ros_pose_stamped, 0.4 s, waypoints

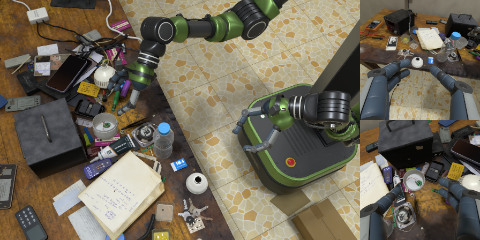R 869 -106 126, 65 -1 -76, -12 -99 -9, 77, tips 0 -48 145, 12 46 147, -12 46 146. L 605 172 187, 82 7 -57, 9 -100 0, 40, tips 0 29 146, 12 -28 147, -12 -28 147. Camera 982 458 1060, -24 -41 -88, -91 40 7
right_pose: {position: {x: 0.8693, y: -0.1063, z: 0.1259}, orientation: {x: -0.934, y: 0.071, z: -0.348, w: 0.022}}
right_gripper: {position: 0.0766}
right_thumb: {thumb_x: 0.0000, thumb_y: -0.0475, thumb_z: 0.1455}
right_index: {index_x: 0.0115, index_y: 0.0462, index_z: 0.1466}
right_middle: {middle_x: -0.0115, middle_y: 0.0461, middle_z: 0.1464}
left_pose: {position: {x: 0.6055, y: 0.1716, z: 0.1869}, orientation: {x: -0.886, y: -0.038, z: -0.461, w: 0.020}}
left_gripper: {position: 0.0397}
left_thumb: {thumb_x: 0.0000, thumb_y: 0.0290, thumb_z: 0.1455}
left_index: {index_x: 0.0115, index_y: -0.0279, index_z: 0.1465}
left_middle: {middle_x: -0.0115, middle_y: -0.0279, middle_z: 0.1465}

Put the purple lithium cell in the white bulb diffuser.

right_pose: {position: {x: 0.8397, y: -0.1481, z: 0.1141}, orientation: {x: -0.949, y: 0.269, z: -0.167, w: 0.004}}
right_gripper: {position: 0.0770}
right_thumb: {thumb_x: 0.0000, thumb_y: -0.0478, thumb_z: 0.1455}
right_index: {index_x: 0.0115, index_y: 0.0465, index_z: 0.1466}
right_middle: {middle_x: -0.0115, middle_y: 0.0465, middle_z: 0.1464}
left_pose: {position: {x: 0.6055, y: 0.1714, z: 0.1869}, orientation: {x: -0.886, y: -0.038, z: -0.461, w: 0.020}}
left_gripper: {position: 0.0395}
left_thumb: {thumb_x: 0.0000, thumb_y: 0.0287, thumb_z: 0.1452}
left_index: {index_x: 0.0115, index_y: -0.0282, index_z: 0.1466}
left_middle: {middle_x: -0.0115, middle_y: -0.0282, middle_z: 0.1466}
